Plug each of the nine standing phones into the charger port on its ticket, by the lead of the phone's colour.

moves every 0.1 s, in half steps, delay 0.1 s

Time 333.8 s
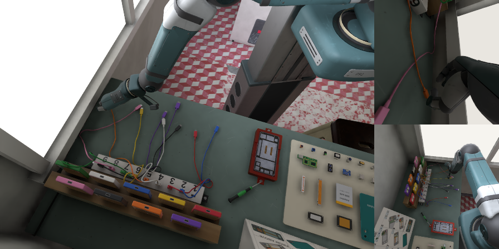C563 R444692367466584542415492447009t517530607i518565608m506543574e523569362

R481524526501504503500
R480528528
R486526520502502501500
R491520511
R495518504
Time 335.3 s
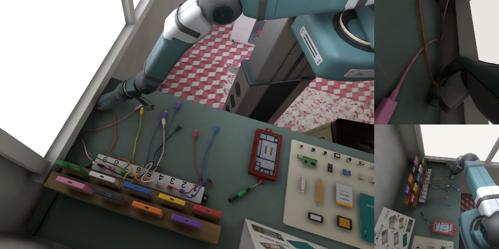C563 R440701372466583544414492449002t517534606i518558608m506544575e525582364

Rt501499500i500499499m500500499
R501504498t501500499m500500497
Rt501502499i500498499
Rm500500497
Rm500500497
hold
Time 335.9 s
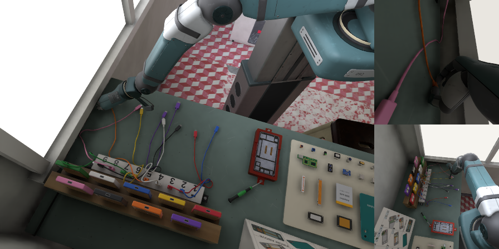C563 R440701372466583544414492449002t517534606i518557608m506544571e525582364

hold
R502504501t501504499i501495498m500500499
R502506501498502499500t502508497i502492496m500500498
R502506501489510496500t502511495i502489494m500500497
R502506501480518491500m500500497
R500506500476522489500m500500497
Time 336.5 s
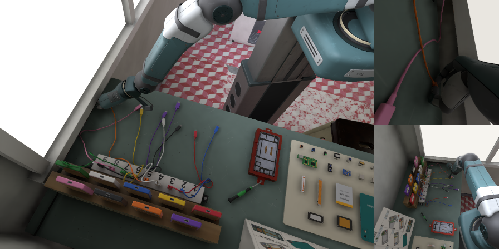C563 R440702372471587539411491456001t516535606i518557608m506544566e525581365

R500506500475522491500m500500497
R498506503474526490500m501501498
R495506504474528490500
R492506507473528491500
R490506510471530490500
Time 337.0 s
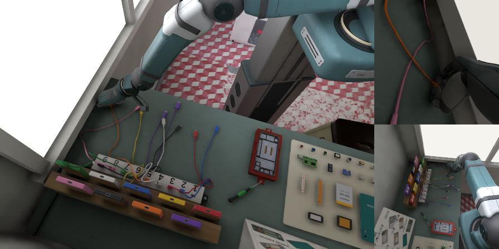C563 R442702371482595525404488475001t516535605i518558608m506544562e525580365

R488506509470532492500
R485506510468534491500
R484506507468534491500
R481506505471530490500
R477504500486512488500
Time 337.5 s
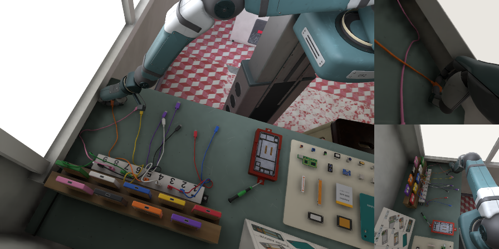C563 R444702372484598509401484499001t517536604i519558608m507544562e525580367

R476504498503494486500
R474504497511484488500
R474504492516480488500
R475504491519478490500
R478504490523476492500
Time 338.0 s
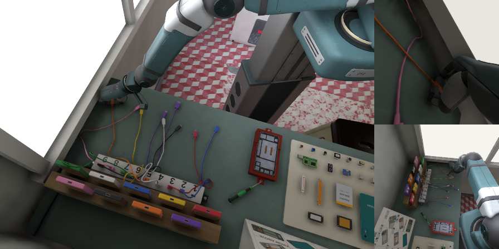C563 R443702373482596520403485483000t518535604i518558608m507543561e525580367

R481504494525474493500
R485506498525474496500
R488506500525476500500
R494506503526476503500
R497506505527478506500
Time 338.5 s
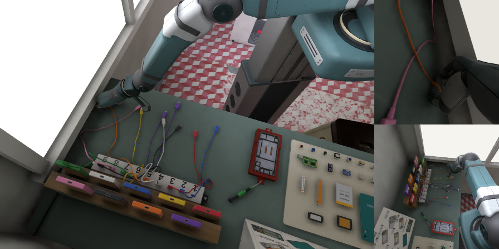C563 R440702371471588539411490456001t517535605i518558608m507544563e525581365

R501506505526478508500
R501506505526480510500
R502506504525482512500
R502506501517488507500
hold
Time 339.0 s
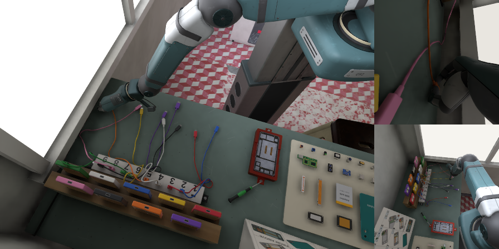C563 R439701372458577549419492442001t517535605i518558608m507544563e525583364

hold
R518488489500498500500
R534468476497498501500
R543452469486506504500
R546448468475512504500
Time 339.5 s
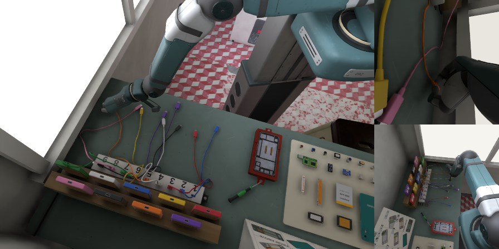C563 R445695368457578546419489443001t518535606i518557608m507544563e524574362

R541452468470516504500
R535460471468518503500
R532466477468518503500
R531468478468518503500
R532468477468518505500
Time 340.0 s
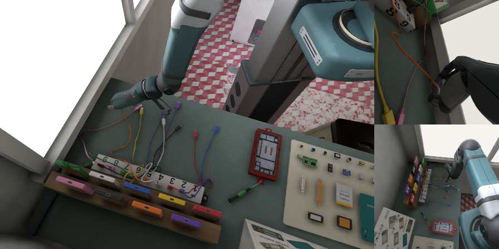C563 R455685360460587528412472462001t518535606i518557608m507544563e523560359

R531466474468516505500
R532468472468516503500i502490495
R533468470467516502500t501511494i502489494
R534466469467514502500t501510495i502490495m500501499
R533466466467514502500t500506497i501494497
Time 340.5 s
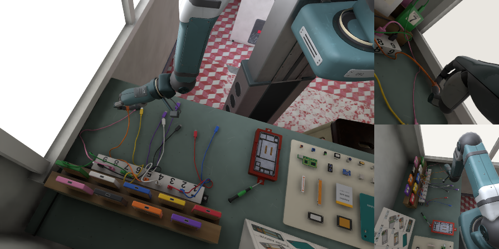C563 R464676351460592506409461486001t518535606i518557608m507545563e524551356

R534466464466514504500t501507496i502492496
R535464462466512504500t501509496i501491495
R537464459465510501500t501507496i501493496
R536464456466510499500t501509496i501492495
R537464455466510499500t501510495i501490495
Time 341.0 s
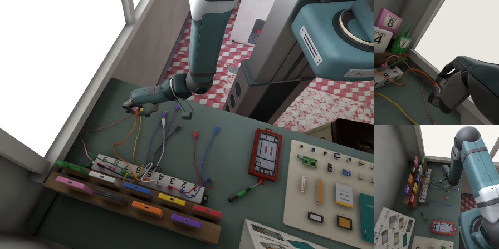C563 R475665339458588479409460511002t517535606i519557609m507545562e526543351

R538464453463508500500t501506497i501494497
R536464449463508500500
R535464446464506498500t501507496i501493496
R534464444464504498500t501506497i501494497
R531468442465504496500t501505497i501495497
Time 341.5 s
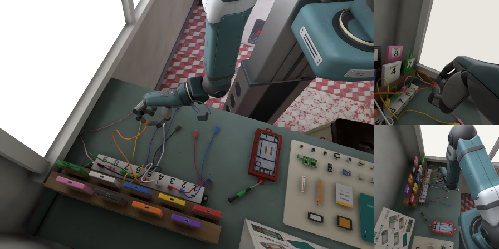C563 R484655324457578454410468529002t517535606i518557609m507545562e529537343

R528468438464502495500t501506497i501494497
R526470434464502495500t501505497i501495497
R522470432465500494500t501506497i501494497
R520470429465500494500t501508496i502493496
R521472427464498491500t500505497i501495497
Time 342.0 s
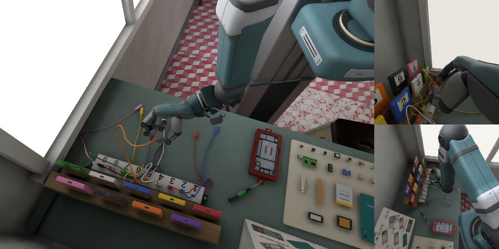C563 R490647308460562433409483538002t518535606i519557609m507545562e534533333

R520474429466498490500t501506497i501494497
R515478442473498491500t500505497i500495497
R510484458481498494500t501506497i501494497
R507492476489498496500t500505497i500495497
hold
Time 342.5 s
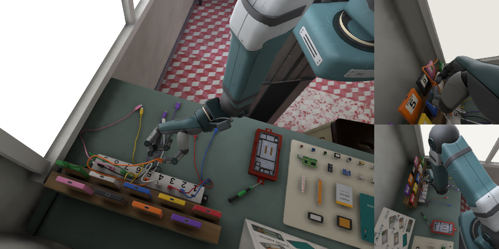C563 R493641294465549420408498539002t518535606i519557608m507545562e538531326

hold
hold
hold
hold
hold
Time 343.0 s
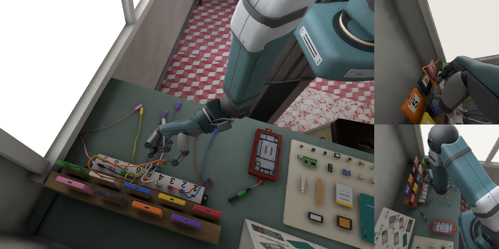C563 R494641294465549420408498539002t517535606i518557608m507545562e538531326

hold
hold
hold
hold
hold
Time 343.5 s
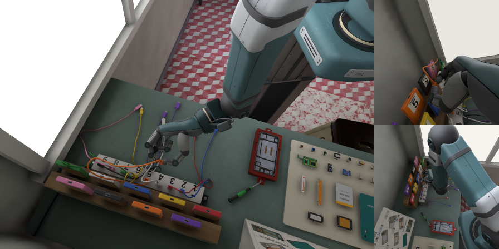C563 R494641294465549420408498539002t517535606i518557608m507545562e538531326

hold
R495502485496498502500t501506497i501494497
R489502466494496503500t501507497i502493497
R486504453493494505500t501507496
R482504446490494506500
R482504443490494506500
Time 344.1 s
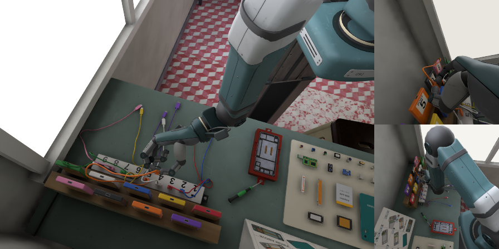C563 R491642285466543416407497536001t517535605i520557609m507545562e538535321

R482504443490494506500
R484506443490494506500
R485508445490494506500
R489512459492496502500
R492514477495498501500
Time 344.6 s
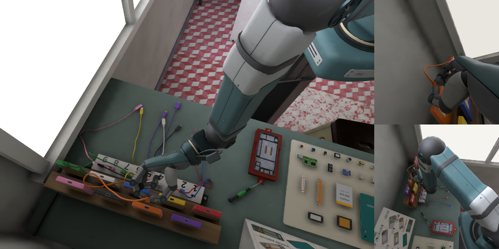C563 R486644270470533411405496531001t517535605i520557609m507545562e539543315

R497510489i500493496
hold
hold
hold
hold
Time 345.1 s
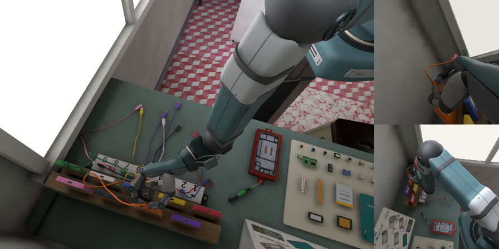C563 R486645269470532410405496531002t517535606i518557609m507545562e539545314

R500502500
R500504500
R500506500
R500506500
R500504500
R500504500
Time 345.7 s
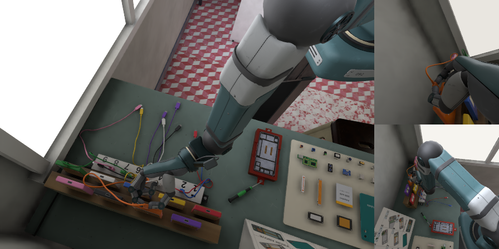C563 R486646269470532410405496531002t518535606i518557609m507545562e539546314

R501506498
R501506498t501508496
Rt501510495i502491495
Rt501511494i502489494
Rt501512493i502488493
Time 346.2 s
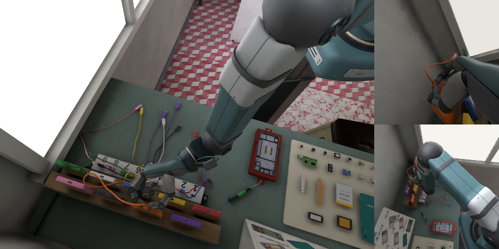C563 R486647269470532410405496530001t518535605i519557609m507545562e539546314

Rt501514492i502486492
Rt501515491i503485491
hold
hold
hold
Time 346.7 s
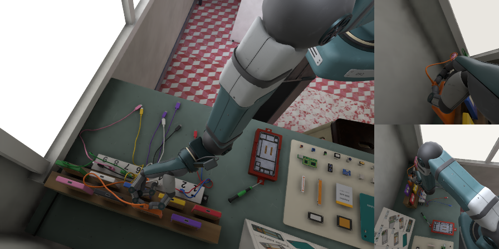C563 R486647269470532410405496530001t518535605i519557609m507545562e539546314

hold
hold
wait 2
Rt502519489i504482488
Rt502519488i504481487
Rt502521487i504480487
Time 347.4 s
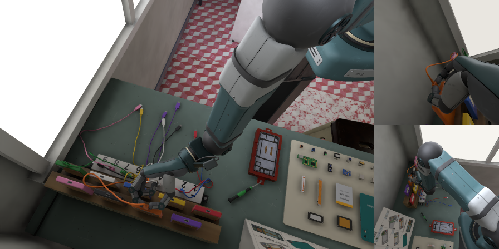C563 R486647269470532410405496530001t518535606i518557609m507545562e539546314

R501506498
R501508498
R501510498
R499510497
R501512498
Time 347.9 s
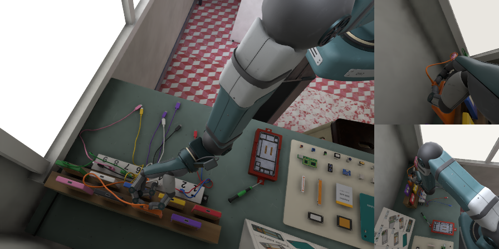C563 R486647269470532410405495530001t519535606i519557609m507545562e539547314

R501512498501500498500
R501514498
R501510498
R503510499
hold
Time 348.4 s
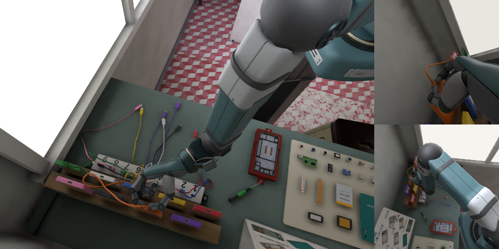C563 R486648269470532410405496530001t519535606i519557609m507545562e539548314

hold
R501504498t500511494i502489494
R501500498t499500500i500499500
Rt500498500i499502500
Rt500495500i499504500
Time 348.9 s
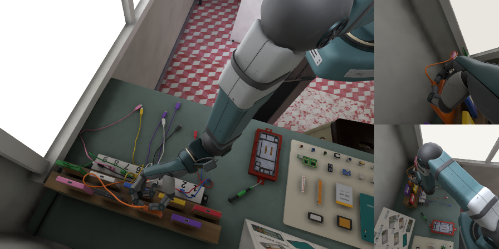C563 R486648268470533410405496530002t519535606i519558609m507545562e539547314

R502500501t500494500i499507499m500499503
Rt499496500m500498507
Rt499499501i499503499m500498507
Rt499501500i499500499m499499507
Rm499500505
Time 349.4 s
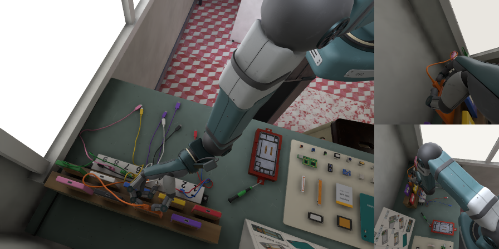C563 R486648268470533410405496530009t518530607i518564608m507543570e539547314

Ri500499500m500500504
R504496516500502500500
R515492543502506501500
R524492571508508498500
R531494591515510495500
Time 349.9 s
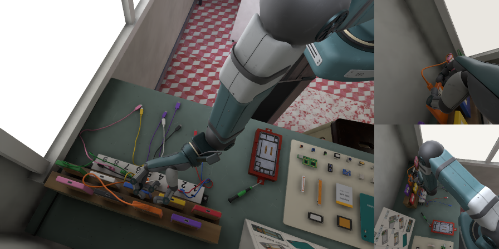C563 R490647280467537413406496534008t518531606i518564608m507543574e538544317

R534498598518510492500
R536504599521510491500t500499501i500501500
R534516598522510490500
R532530597524510491500t500499500
R529544590523510492500
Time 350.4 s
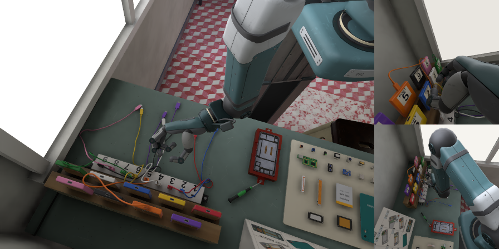C563 R498650304463554425409496542009t518530607i518564608m507543574e534538329

R527554587523508492500
R524562583523508492500
R522566579522508494500
R521570576520508493500
R522572575521508491500
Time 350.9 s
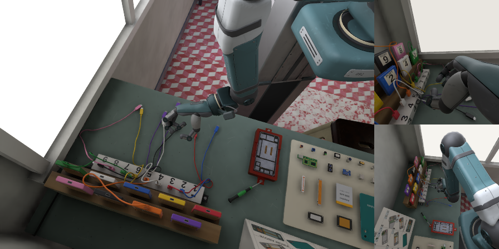C563 R505668326462570440412493547009t518530606i518565608m507543574e527551340

R522572575521508491500
R520572574519508490500
R520574574519508490500
R519576575518508489500
R518566565515508490500
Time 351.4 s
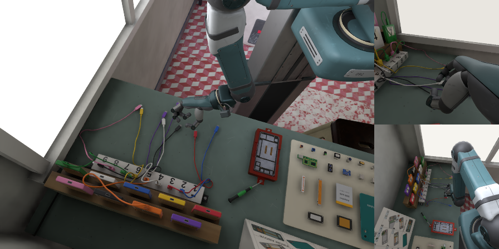C563 R510688346465583456415492552009t518530606i518565608m507543574e523567355

R512548551511506493500
R507528532507502495500
R504512514
hold
R501500503500500500500
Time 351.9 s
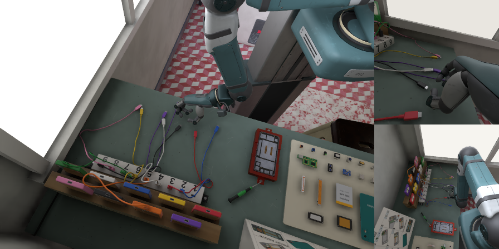C563 R512696353467586461416492553009t518530606i518565608m507543574e523572361

hold
hold
R493500492499498502500t500499500
R485502482499496502500
R479506476497496501500
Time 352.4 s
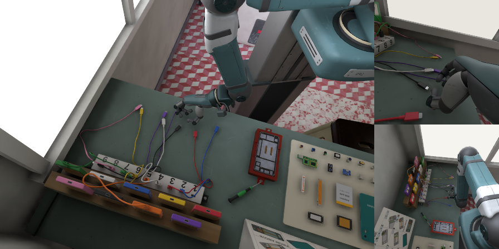C563 R510696351467586460415491552010t518529606i518565608m507543574e523572360

R476506473497494501500
R475508472497494501500
R476510473496496502500
R485514482
R493518492500498500500
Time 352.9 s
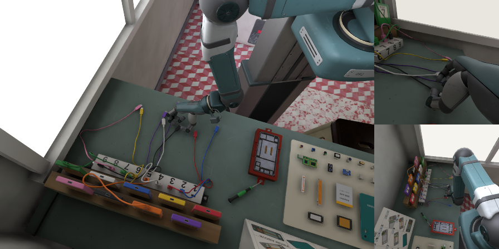C563 R505699345468584457413492549010t518529606i518565608m507543574e524574355

R498516496
R500514500
R500510500
R502508501
hold
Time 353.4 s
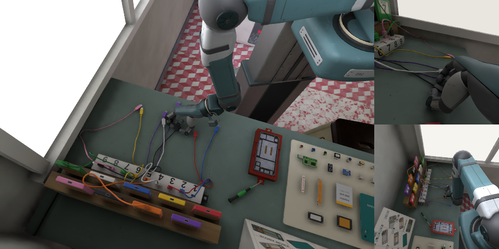C563 R505702345468584457413492549010t518529606i518565608m507543574e524577354

hold
R500502500t499504501i500495500
hold
Ri501495500
Rt499502500i501494499
Rt499502500
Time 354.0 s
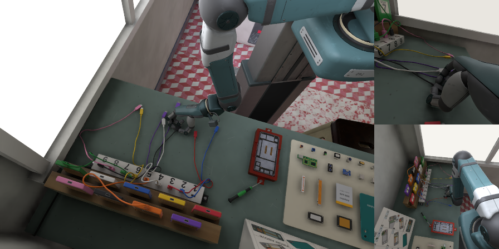C563 R505702345468585457413492549003t519533606i518560608m507543574e524577354

Rt499499500i500499499
Ri500499499m500500499
Rm500500497
R500502500t499501500i500498500
Rm500500497
Rm500500497
Rt499501500i500497499
hold
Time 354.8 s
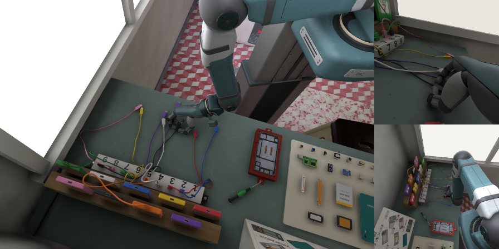C563 R505702345468585457413492549001t519534606i518557608m507543569e524577354

R502502501t500503499i501496498
R512502507500502500500t500506497i501493496m500501499
R522502510t500510495i502490494m500501498
R518502508511492497500t500511495i502489494m500500497
R507504504521482491500i502488494m500500497
R502504501525478489500m500500497
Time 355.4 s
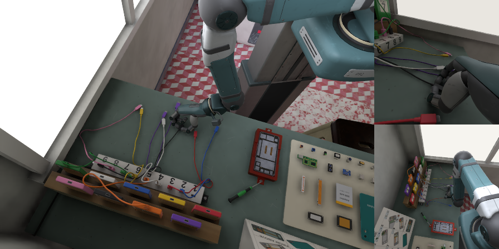C563 R508702346471587461411491545001t519534606i518557608m507544566e524575355

R500504500527476490500
R500504500526474492500
R500504500526474492500i502488493m500501499
R500504500526472494500
R501504498525472496500
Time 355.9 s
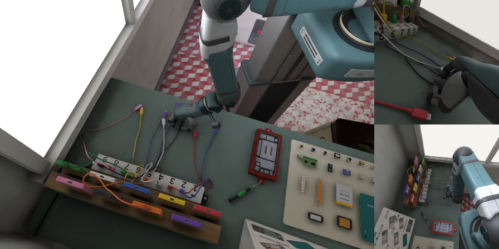C563 R508702347486597480402490520001t519534606i525556608m507545563e523569354

R501504498525472496500
R500504500524472498500
R500504500525472500500
R503504499525472500500
R501504498524472502500t503510495
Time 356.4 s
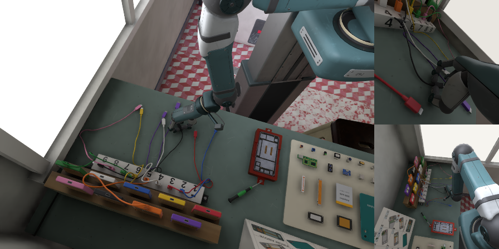C563 R508702348490599497401490495000t517535606i527555608m507545563e523567353

R501504498524472502500
R500504500525472505500t504510495i494489493
R500504500524472507500
R500504500524472507500
R500504500526472508500
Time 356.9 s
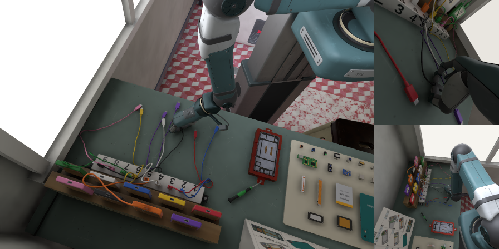C563 R508702348484598515406490468001t518535606i521556608m507545563e524566351

R502506501525472509500
R502506501524474511500t503511494i501488493
R502506501524474514500
R502506501524474514500t502511495i502489494
R502508501523476516500
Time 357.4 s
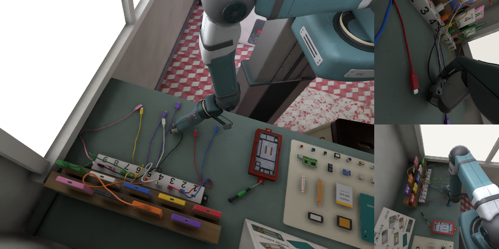C563 R507701348468589531419491442001t521535605i518557608m507545563e524569349

R502508501524476518500
R502508501524476518500
R500508500522480517500i501487492
R500508500514488512500
R500508500506494506500
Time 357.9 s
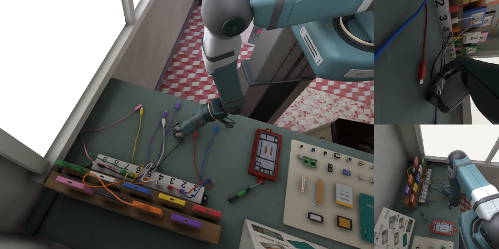C563 R507701348450577539432492427001t520535605i518557608m507545563e525575347

Rt501510496i502488493
R499508502
hold
hold
hold
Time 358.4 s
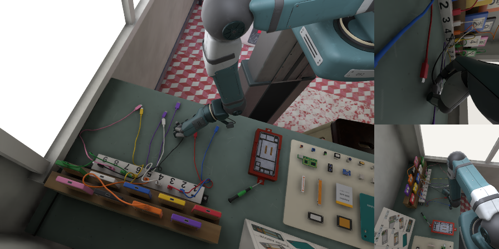C563 R507701348449576540432493427001t520535605i518557608m507545563e525576347

hold
R499506502t500505498i501493496
R499504502t500501500i500499500
R499502502t500498500i500502500
Rt500495501i499504500
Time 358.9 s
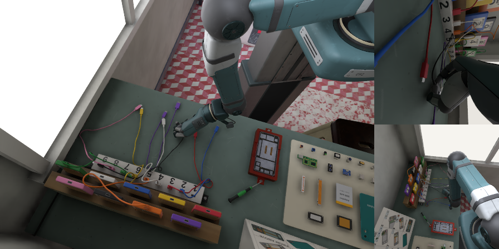C563 R507701349449576540432493427002t520535605i518559609m507545563e525576347

R498502503
R496502507500502500500i500502500
Rt501498501
hold
Rt499503502i501494499m499499511
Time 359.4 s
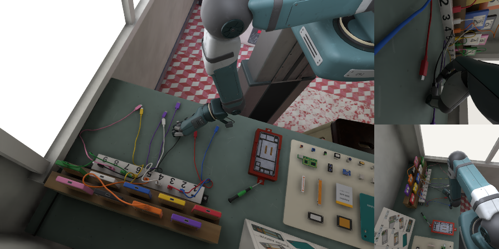C563 R506701350449576540432493427007t519531605i518562609m507545563e525576348

Rt498503502
R500504500t498502501i500499499
Rt500500499i500499499m500500502
Rm500500498
Rt501501499i500498499m500500497
